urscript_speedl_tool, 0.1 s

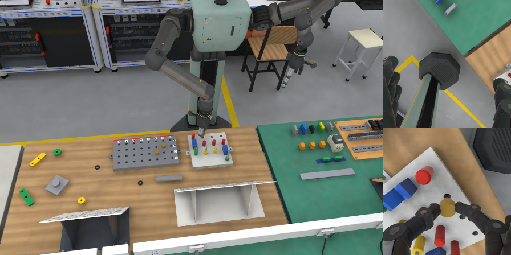R 115 1309 1058, 0 100 0, 38 0 92, 17, tips 0 -17 144, 23 90 139, 0 17 146, -23 89 139. L 554 1025 1211, 0 100 0, -59 0 -81, 126, tips 0 76 145, 23 -74 147, 0 -74 147, -23 -74 147. Base. Camera 1379, 3 77 64, 100 -4 0

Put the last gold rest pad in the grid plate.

speedl(in_tool([0.095, -0.104, -0.120, 0.00, -0.01, 0.17]), a=5) # right
rq_move(250) # right
set_thumb([0.000, 0.000, 0.000]) # right
set_index([0.000, -0.026, 0.015]) # right
set_middle([0.000, 0.000, 0.000]) # right
set_ring([0.000, -0.026, 0.020]) # right
speedl(in_tool([0.003, -0.003, 0.001, 0.00, 0.00, 0.00]), a=5) # left
rq_move(0) # left
set_thumb([0.000, 0.000, 0.000]) # left
set_index([0.000, 0.000, 0.000]) # left
set_middle([0.000, 0.000, 0.000]) # left
set_ring([0.000, 0.000, 0.000]) # left
set_base([0.000, 0.000, 0.00])
